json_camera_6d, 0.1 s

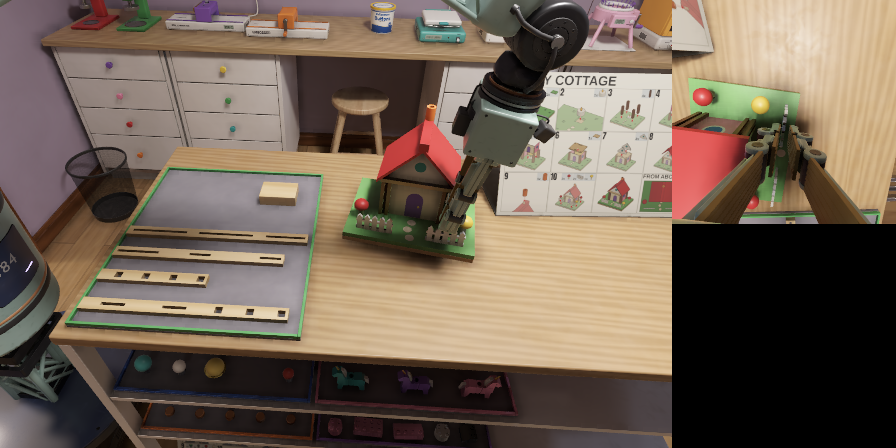R 215 -12 763, -16 72 67, -25 63 -73, 14. Camera 578, 2 -75 -66
{"arm": {"position": [0.215, -0.012, 0.763], "rotation": [0.955, 0.287, -0.077, -0.249, 0.632, -0.734], "gripper": 0.014}}

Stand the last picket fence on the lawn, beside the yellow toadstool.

{"arm": {"position": [0.200, -0.025, 0.746], "rotation": [0.954, 0.291, -0.074, -0.249, 0.632, -0.734], "gripper": 0.014}}
